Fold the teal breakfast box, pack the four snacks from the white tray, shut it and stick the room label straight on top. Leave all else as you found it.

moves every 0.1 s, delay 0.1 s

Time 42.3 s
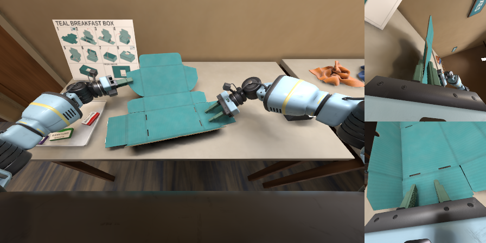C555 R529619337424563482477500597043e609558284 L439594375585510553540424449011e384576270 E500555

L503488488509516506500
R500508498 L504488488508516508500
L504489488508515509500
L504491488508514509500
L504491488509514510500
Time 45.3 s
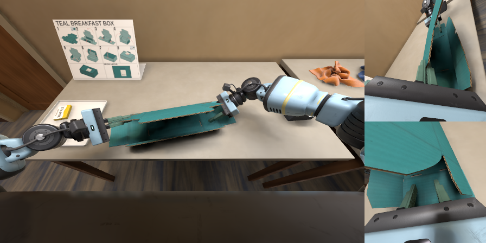C555 R529619336425563482477500597043e609558285 L453593315579529554515576437002e357557232 E500555

hold
hold
hold
L496499509492500500500
L494492515485500498500
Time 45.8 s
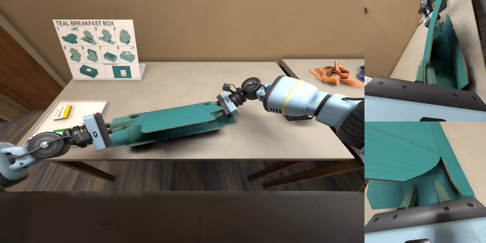C555 R529619336425563482477500597043e609558285 L453594314579527555514580441002e357560230 E500555

L493487520481500497500
L493486522480499497500
L492486525480499497500
L492487526480499497500
L492489527480499497500
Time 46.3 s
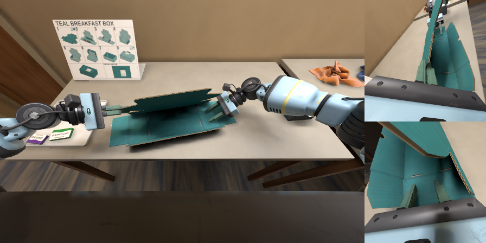C555 R529619336425563482477500597043e608558285 L451586323582539543517555418002e358557238 E500555

L492491528480498497500
L491493528480498497500
L491494529480499497500
L491496529480499497500e515500530
L491498529480499497500e517499531
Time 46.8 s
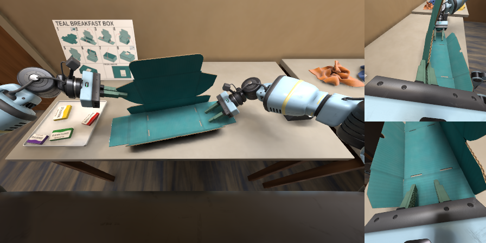C555 R529619336424563482477500597043e608558284 L447580338585545526521518404002e365559255 E500555

L491500530480499497500e519500531
L491502530480499497528e522500532
L491505530480499497500
L491506529480499497500
L482502518486500497500
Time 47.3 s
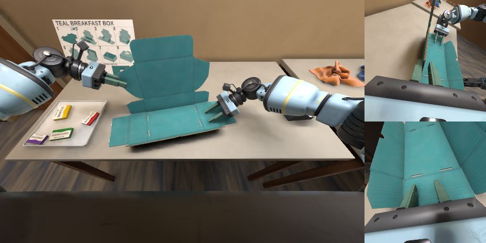C555 R529619336425563482477500597043e609557284 L444581353588546510521480404030e378559272 E500555

L466498503494500499500
L460507494501499502500
L468524494506500506470
L482540500509501508500
L492547508510501508500
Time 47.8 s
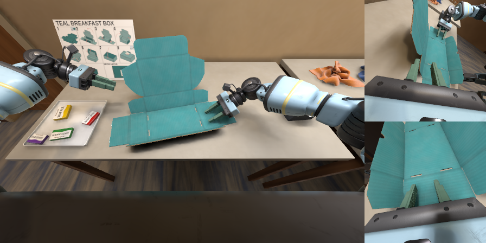C555 R529619336425563482477500597043e609558284 L428587352586550510521482404022e377559270 E500555

L497549512509501508500
L499549514509500509500
L500536512507500507500
L501516506
L500503502501500501500
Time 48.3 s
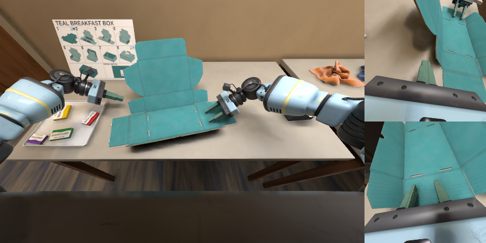C555 R529619336424563482477500597043e609557284 L427610358579559517521500402000e381567272 E500555

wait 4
L501501500
hold
hold
L502502502
L511507505
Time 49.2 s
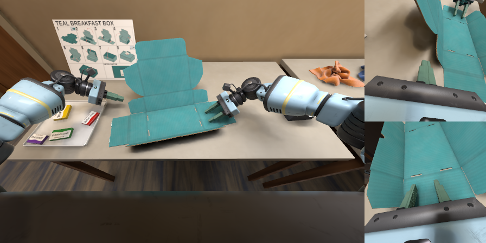C555 R529619336425563482477500597043e609558284 L427610358579559517521500402000e381567271 E500555

L521512507e510503508
L526515508
L524513507
L516509493
L507503478500499500500
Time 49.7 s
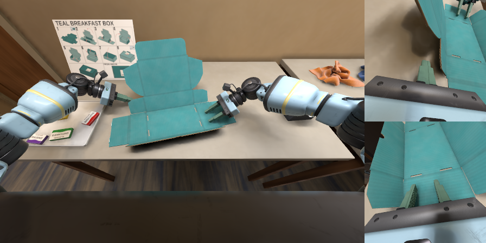C555 R529619336424563482477500597043e608557284 L438616360579559517521500402000e385570274 E500555

L502501472
L503500471
L509495470501499500500
L515489470
L523486476501499500500
